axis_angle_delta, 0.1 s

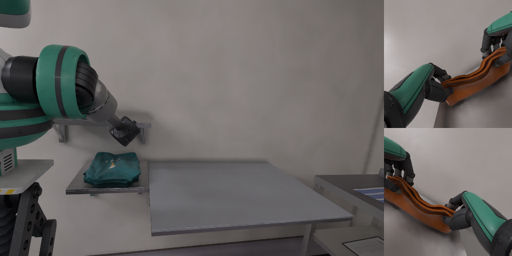R 662 -78 1220, 68 20 -71, 71 7 70, 6, tips 18 37 124, 24 57 126, 5 58 125, -13 52 122, -28 53 109. L 658 67 1223, 69 -21 -69, -70 7 -71, 5, tips 18 -39 123, 24 -59 126, 4 -60 126, -13 -53 122, -27 -54 109. Base. Camera -622 -394 1354, 95 -24 -19, -22 -97 9

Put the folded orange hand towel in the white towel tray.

right position: -0.5 0.0 -0.4; rotation: -0.62 0.68 0.40 0.1; gripper: 0.0; thumb: 0.1 3.2 -1.5; index: -0.4 -1.9 -0.8; middle: 0.0 -1.1 -0.5; ring: 0.1 -0.1 0.0; little: 0.0 0.0 0.0
left position: -0.4 0.1 -0.5; gripper: 0.0; thumb: 0.0 -2.8 -1.4; index: -0.4 2.0 -0.8; middle: 0.0 1.0 -0.4; ring: 0.0 0.0 -0.1; little: 0.0 0.0 0.0
base: 0.0 0.0 0.0
